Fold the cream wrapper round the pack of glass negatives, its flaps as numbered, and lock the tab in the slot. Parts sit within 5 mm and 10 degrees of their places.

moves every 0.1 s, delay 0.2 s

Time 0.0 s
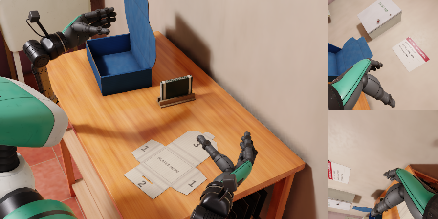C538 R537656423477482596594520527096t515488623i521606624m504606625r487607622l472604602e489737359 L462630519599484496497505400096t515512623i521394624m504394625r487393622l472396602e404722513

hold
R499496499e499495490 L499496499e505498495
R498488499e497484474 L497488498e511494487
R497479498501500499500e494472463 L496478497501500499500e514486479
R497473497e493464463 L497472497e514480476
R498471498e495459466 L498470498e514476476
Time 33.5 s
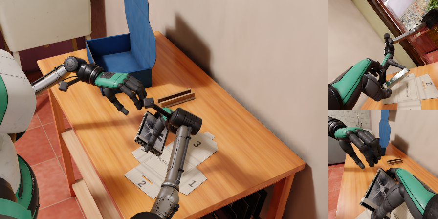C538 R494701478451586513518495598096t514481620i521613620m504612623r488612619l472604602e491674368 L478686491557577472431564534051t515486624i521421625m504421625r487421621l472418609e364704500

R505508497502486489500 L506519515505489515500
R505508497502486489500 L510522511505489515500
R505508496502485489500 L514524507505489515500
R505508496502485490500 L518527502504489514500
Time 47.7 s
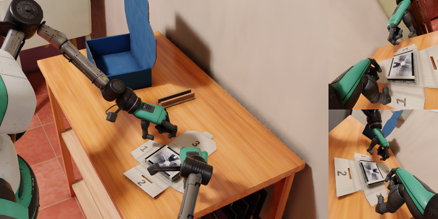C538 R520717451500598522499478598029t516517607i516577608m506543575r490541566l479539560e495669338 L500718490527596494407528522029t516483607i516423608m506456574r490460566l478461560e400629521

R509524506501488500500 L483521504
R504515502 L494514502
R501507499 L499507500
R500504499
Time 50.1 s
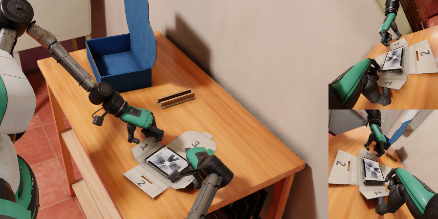C538 R523720456495597525481475595030t516516607i516577608m506543575r490541566l479539560e494675349 L491720488525597495405526520031t516485607i516423608m506456574r490460566l478461560e395627520

R511492472500505499500t498499500 L515477495499500495500t498501500e501494497
R512498462500507500500 L525482490499502492500t497502501e507509504
R510505460500509501500 L534492484498504490500t497502501e517524509
R509509460499511500500 L539500482497504490500e524534510
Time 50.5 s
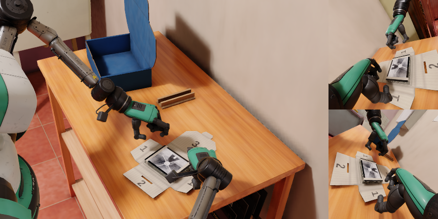C538 R525717450497596527488473595028t518518606i516577608m506543575r490541566l479539560e495673342 L497712486531595494407531517028t518482606i516423608m506456574r490460566l478461560e396624519

R509510462499511500500t499499500 L538505483497503490500e525536508
R507508468499509500500 L532516484498502492500e527536505
R504507476499506501500 L524525486499502495500e526535503
R502503488 L514523492499501497500e518525501
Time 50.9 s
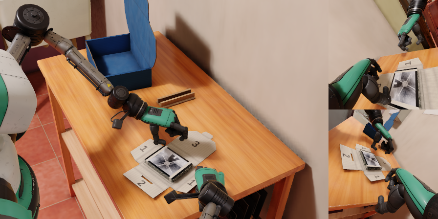C538 R529720434501596526502474596029t516517607i516577608m506543575r490541566l479539560e492672326 L513712479543590490412544520029t516484607i516423608m506456574r490460566l478461560e405635522

R500501496500501500500 L504516498
R500499500 L500508500
L499506500
hold
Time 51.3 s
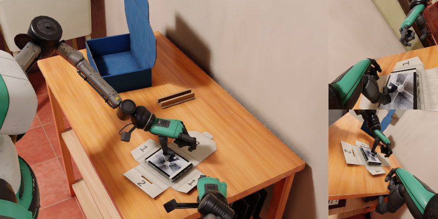C538 R530721430502597526506474596029t516517607i516577608m506543575r490541566l479539560e490673320 L518719477545589489414546520028t516483607i516423608m506456574r490460566l478461560e413644522

hold
hold
L499506500
R501501502 Lt500502500
hold
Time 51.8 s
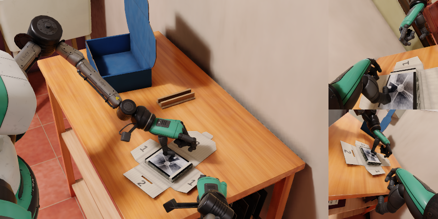C538 R530721430502597526506474596029t516517607i516577608m506543575r490541566l479539560e490672320 L518719477545589489414546521029t516483607i516423608m506456574r490460566l478461560e413644522

R501501501
hold
R501500500
hold
Rt513506503i500507502m500500505r500499501
Rt538525502i501529507m499511531r499500517l500499504
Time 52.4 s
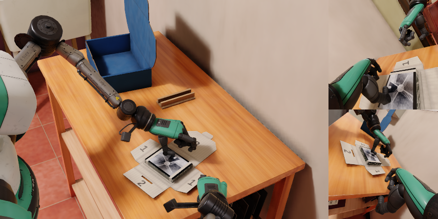C538 R530721430502597526506474596029t516517607i516577608m506543575r490541566l479539560e491673321 L518720477545589490414546521029t516483607i516423608m506456574r490460566l478461560e413644522

Rt550545491i503552498m497554550r496527548l496507529 Lt500503500
Rt539560475i507553487m498597528r493579545l487541544
Rt508561467i509534483m500595493r493597513l478575523
Rt487545474i508514489m501556476r496574483l485573496 L499506500
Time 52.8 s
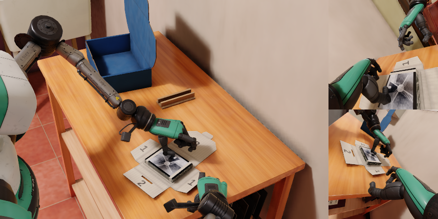C538 R530721430502597526506474596034t563548606i517620612m504575622r488551605l480542580e490673321 L518719477545589490414546521029t516483607i516423608m506456574r490460566l478461560e413644522

Rt484523486i504503497m501511492r500523488l495533490
Rt491506499i502496504m500491507r501503498l500508494
Rt495493510i502490510m500445521r502472515l501493505
Rt490485516i502478518m501404494r505423507l508458511
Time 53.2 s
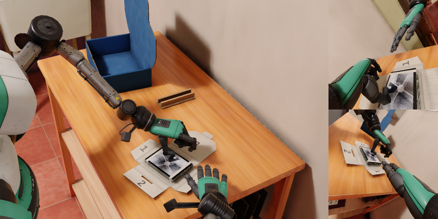C538 R530721430502597526506474596028t559602574i526642598m504648608r483637605l459614593e491673321 L518719477545589490414546521029t516483607i516423608m506456574r490460566l478461560e413644522

Rt481480516i502474518m501409453r506405466l517426488
Rt479484509m498451440r505435441l516435459
Rt486491503r502479453l514471453 Lt501503499
Rt494497500i500496502
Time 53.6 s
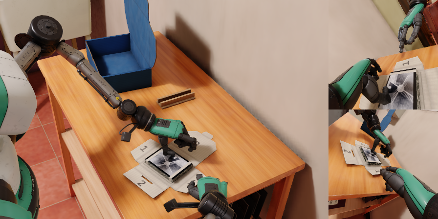C538 R530721430502597526506474596000t543585593i529617618m504542588r489544594l468550594e491673321 L518719477545589490414546520029t516484607i516423608m506456574r490460566l478461560e413644522

Rt499498500m500500496r500501494
R497501501t500498501r500501496l500500497
R480502503503502500500i500499500
R462504506506505499500
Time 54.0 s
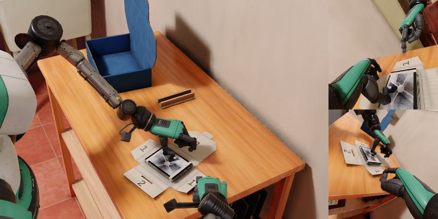C538 R530721430502597526506474596000t533580594i529611621m505540565r490537561l478537556e490673321 L518719477545589490414546521029t516484607i516423608m506456574r490460566l478461560e413644522

R452505510508506499500r500500499e491496482 Lt500502499
R451505514508505499500e493500489
R455507522508504499500e495514500
R460512529507504500500 Lt501502499
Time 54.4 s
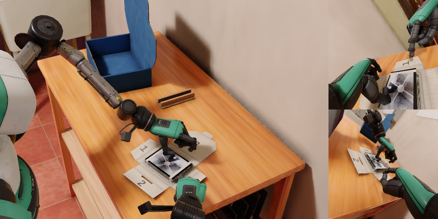C538 R515723433505594534512466593000t533578595i529610621m505540564r490538559l478537555e488672315 L518719477544589490413546521029t516484607i516423608m506456574r490460566l478461560e413644522

R470518530506503500500
R478524526504502499500
R488522515
R496515506
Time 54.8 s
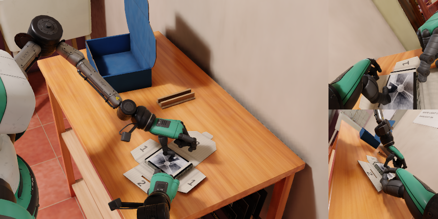C538 R499729444507590542516457589000t533578595i529610621m505540564r490538559l478537554e485682318 L518720477545589489414546521029t516483607i516423608m506456574r490460566l478461560e413644522

L496505499
R501506500t499498501 L494505498
Rt499497502 L494505498
Rt499497503 L495505499
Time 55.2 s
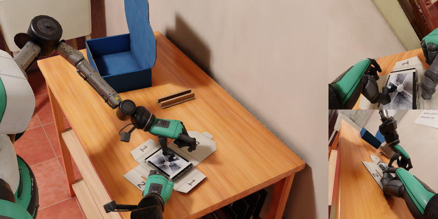C538 R497733446508590544516456588000t533580592i529610621m505540564r490538559l478537554e483690321 L517720476545589490414546521029t515483607i516423608m506456574r490460566l478461560e413644522

Rt500496505
Rt500496505 L500505500t502504500
Rt500495506 Lt503504500
Rt500495506i500499501 L501505501
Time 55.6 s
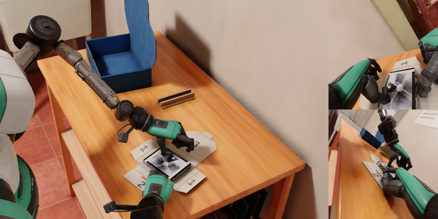C538 R497733447508589544516455588000t533580591i529610621m505540564r490538559l478537554e483690321 L516719476545589489414546521028t515483607i516423608m506456574r490460566l478461560e412644523

L500505501
Rt500494507 Lt502503499
hold
Rt500494507i500501499
R502504499t500493507 Lt501502499
R502497499i500500499 L499506500e501501501
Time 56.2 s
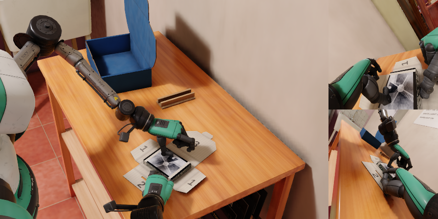C538 R497733447508589544516455588000t533579593i529610622m505540564r490538559l478537554e483690321 L517719476545589489414546521030t516484607i516423608m506456574r490460566l478461560e412644522

R504488497i500499500 L499508500
R514481488496499501500
R525478478493497501500t500500499
R536484474492495501500t500504496 Lt501502499
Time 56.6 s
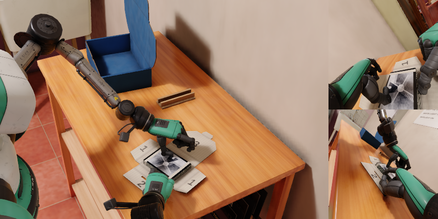C538 R497729446508590543516457589000t533574599i529610621m505540564r490538559l478537554e484688320 L517719476545589489414546521030t517484607i516423608m506456574r490460566l478461560e413642522

R542491475493494501500t500505495
R546495477495494501500
R545498479496494501500
R544505482497493501500 Lt500502499
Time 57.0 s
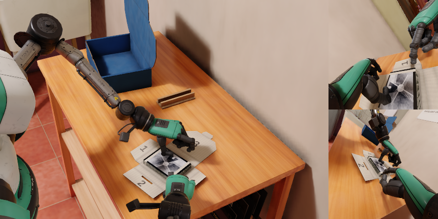C538 R512724435505594534510466593000t533577595i529610621m505540564r490538559l478537554e489671317 L517720476544589490413546521030t516484607i516423608m506456574r490460566l478461560e414642522

R540511487498493501500
R526517497
R511519505500498500500
R503514506
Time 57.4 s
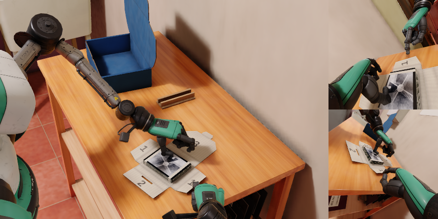C538 R529726428500595531502469595000t533578595i529610621m505540564r490538559l478537554e489674319 L517720476544589490413545521029t516484607i516423608m506456574r490460566l478461560e414642522

R501506504
R501502501500500499500
hold
hold
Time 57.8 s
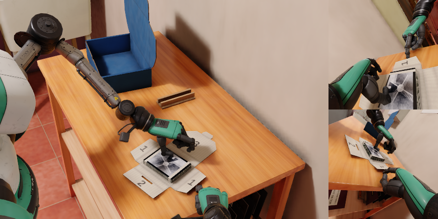C538 R531731430500595531501469595000t533578595i529610621m505540564r490538559l478537554e489678323 L517720476544589490413545521029t516484607i516423608m506456574r490460566l478461560e414642522

hold
R495501504501503500500 L499508500t500501499
R490500506502506500500 L499509500
R488492508504506500500
R489484510506504500500 L500509500t501502499
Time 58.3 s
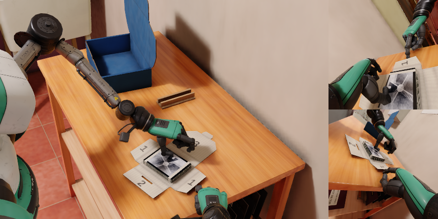C538 R530731430501595531502469595000t533578595i529610621m505540564r490538559l478537554e489678322 L517720476544589490413545521029t516484607i516423608m506456574r490460566l478461560e414642522

R485481515506503500500
R481484520505503500500i503502500e504487500
R478489522502503500500
R477494522499503500500i503503499
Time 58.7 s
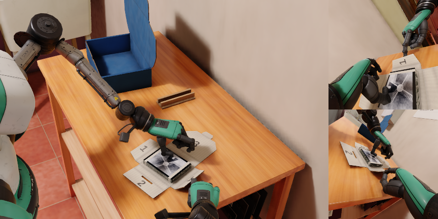C538 R525725434504592538510462592000t533578595i527607622m505540564r490538559l478537554e489676319 L517720476544589490413545521029t516483607i516423608m506456574r490460566l478461560e414642522

R478498521496503500500
R480502519495504501500
R485507515496503501500i502502499
R491512510497502501500
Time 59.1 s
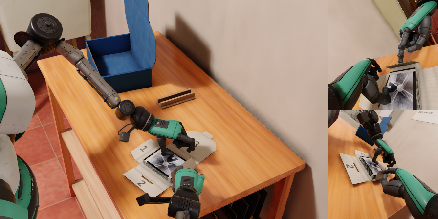C538 R515722442506592538514462591000t533578594i529610622m505540564r490538559l478537554e492668322 L517720476544589490413545521029t516483607i516423608m506456574r490460566l478461560e414642522

R497514505i501500500 Lt501503500
R500514502
R502510500i499497501
R504505499
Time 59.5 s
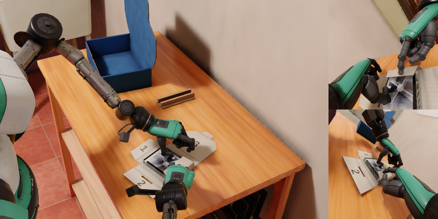C538 R510726446506594534517465592000t533578594i531613620m505540564r490538559l478537554e493670326 L517720476544589490413545521029t516483607i516423608m506456574r490460566l478461560e414642522

R504504498i498495502
Ri498495502
R504503499
Ri497494503
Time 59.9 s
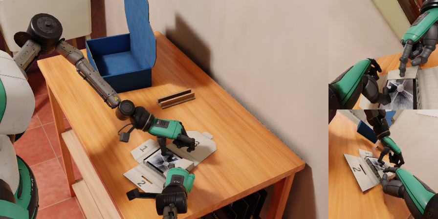C538 R511727446506594535517465592000t533578594i531614619m505540564r490538559l478537554e493671326 L517720476544589490413545521030t516484607i516423608m506456574r490460566l478461560e414642522

hold
Ri496493503
R503504500i496491503 L499508500t500505502i499497503
R503505500i496490504 L499499500t500512510i500494509
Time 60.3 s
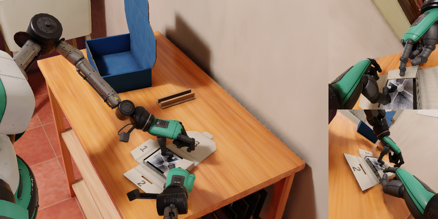C538 R511727446506594535516465592000t533578594i531614619m505540564r490538559l478537554e493671326 L517720476544589490413545521029t516484607i516423608m506456574r490460566l478461560e414642522

R503507500 L497489502t499514511
R503507499i496490504 L487482510500500499500i500496506
Ri496489504 L475483518501500502500t496506502
Ri496488504 L467488522501500504500t499497500
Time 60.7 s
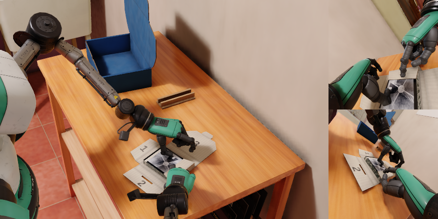C538 R511728446506593536516464592000t533578594i530614620m505540564r490538559l478537554e492671326 L516717476544589489413546521040t516491616i516417616m506456574r490460566l478461560e412641522

Ri497487505 L464494523501501506500t500495499
Ri497486505 L463499523502501508500
Ri498485505 L464503522502501509500
R502507498 L469512519502500508500
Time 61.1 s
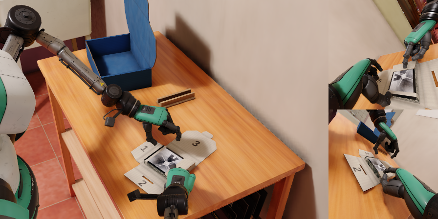C538 R511728446506593536516463592000t533578594i528613620m505540564r490538559l478537554e492671326 L503712484540591490412542522043t514494618i515415618m506456574r490460566l478461560e397636523

L476521514502500506500
Ri497484505 L487524508501500504500
L496521503
Ri498483505 L500514501
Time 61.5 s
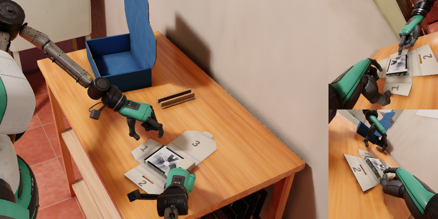C538 R511728446506593536516463592000t533578594i529613620m505540564r490538559l478537554e492671326 L490717491531595492408532524042t515492617i515415618m506456574r490460566l478461560e388631522

hold
Ri497482505 L501501500
Ri497482505
hold
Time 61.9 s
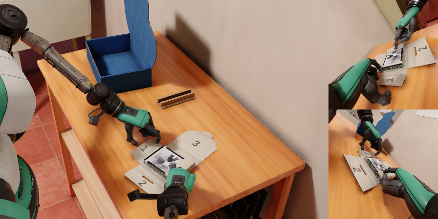C538 R511727447506593536516463591000t533578594i529612620m505540564r490538559l478537554e492671326 L489723491530595492408531524042t515492617i515415618m506456574r490460566l478461560e388635523

Ri497482505
hold
Ri498481505
L502501500
hold
Ri497481505
Ri497480505
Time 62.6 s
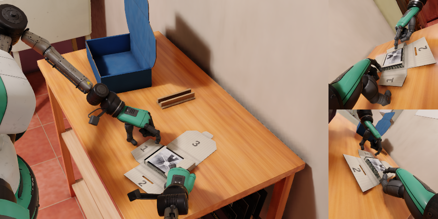C538 R511727447506593537517463591000t533578594i529611621m505540564r490538559l478537554e492671326 L489723491530595492408531524042t515492617i515415618m506456574r490460566l478461560e388635523

hold
Lt501499500
L503501498500501500500
Ri497480505 L506502494
L507501492
L506500494500500499500
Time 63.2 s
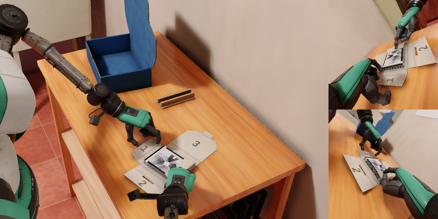C538 R511727447506593537517463591000t533578594i529610621m505540564r490538559l478537554e492671326 L490723491530595492408531524041t515491617i515415618m506456574r490460566l478461560e389636523

L506494495499501498500
L507485493499504499500t500501500
L512479489499507499500
Ri499481505 L517478484499509499500
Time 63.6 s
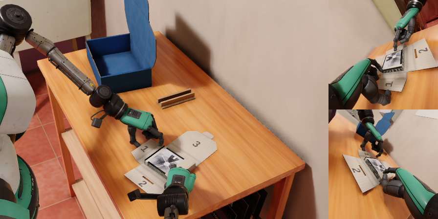C538 R511727447506593537517463591000t533578594i528610621m505540564r490538559l478537554e492671326 L492722489531595492408532525041t515491617i515415618m506456574r490460566l478461560e391636523

R501510498 L522484480499510498500t501499500
R499510500i500483504 L524491478499510499500
R498510501i500484504 L525499480500509501500t502498500
Ri501485503 L524503483501509502500t501498500
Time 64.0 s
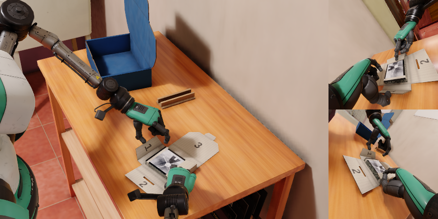C538 R512727446507593537517462591000t533578594i527607622m505540564r490538559l478537554e492671326 L498714483531594488413533535043t514493617i515415618m506456574r490460566l478461560e396631522

Ri501486503 L521507486502510504500
Ri501487503 L516512490503510506500t500499500
Ri501487503 L511514494504508507500t499500500
Ri502488503 L505514498504506506500e521497491
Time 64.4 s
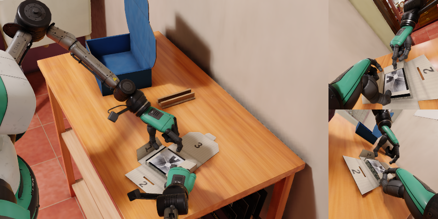C538 R511727447507593537517462591000t533578594i527607622m505540564r490538559l478537554e492672326 L507715475526596485417530548041t516491617i515415618m506456574r490460566l478461560e410630519

L502511500503504504500e512500495
Ri502488503 L500507501502502502500e505500498
Ri502489503 Le502502500
Lt500502501
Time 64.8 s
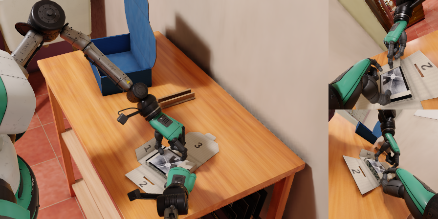C538 R512727447507593537517462591000t533578594i528607622m505540564r490538559l478537554e492672326 L509720473516598488420520557040t515491617i515415618m506456574r490460566l478461560e419628515

Ri502489503
Ri501489503
Ri501489503 Lt500503501
Ri501489504 Lt499503501
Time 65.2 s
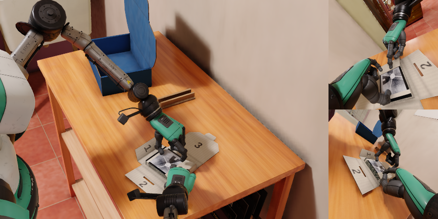C538 R511727447507593537517462591000t533578594i529608622m505540564r490538559l478537554e492672326 L509720473515598490420518558040t515490617i515415618m506456574r490460566l478461560e420628515

R499510500i501490504 L500497502
R499511500 L499489503
Ri501489503 L493484509498495497500t500501500
Ri500487504 L484485516496490495500t500499499
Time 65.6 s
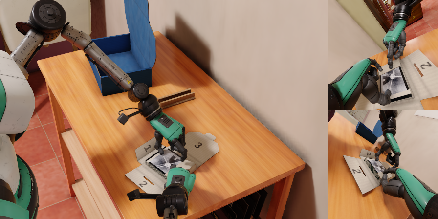C538 R511727446507593537517462591000t533578594i530610622m505540564r490538559l478537554e492672326 L509719473515598490420518558041t515492617i515415618m506456574r490460566l478461560e420627515

Ri499487504 L476490523496487494500
Ri499487504 L473496526497486494500
Ri499487504 L474506525497487495500
Ri499487504 L478515521498489496500
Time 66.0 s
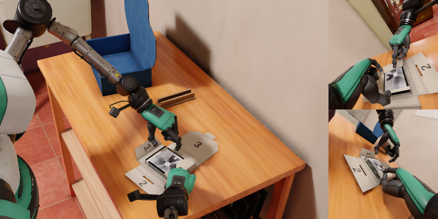C538 R511728447506593537517462591000t533578594i530612621m505540564r490538559l478537554e492672326 L503713479522597488416525547042t515492617i515415618m506456574r490460566l478461560e407626518

Ri499486504 L490522509499493498500
L503524496
Ri499486504 L510515490500500500500
Ri499485504 L511500490500502500500
